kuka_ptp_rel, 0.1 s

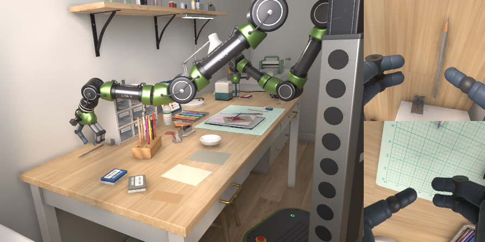R joints -6 19 102 -30 -92 -138, 602 -219 818, 0 -1 -100, -71 71 0, 17, tips 0 -18 130, 12 17 131, -12 17 131. L joints 45 45 53 14 -64 157, 587 692 784, -6 -3 -100, 92 40 -7, 47, tips 0 33 131, 12 -31 132, -12 -31 132. Torso joints 500. Base. Camera -530 1089 1188, 75 -59 -28, -63 -77 -6

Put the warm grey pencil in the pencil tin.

R: GRIP(17.1)
L: PTP_REL {A1 -0.28, A2 0.11, A3 -0.56, A4 -0.11, A5 1.07, A6 0.33}
L: GRIP(28.4)
L: SET_thumb({thumb_x 0.0, thumb_y -3.3, thumb_z -0.1})
L: SET_index({index_x 0.0, index_y 4.1, index_z -0.4})
L: SET_middle({middle_x 0.0, middle_y 4.3, middle_z -0.4})
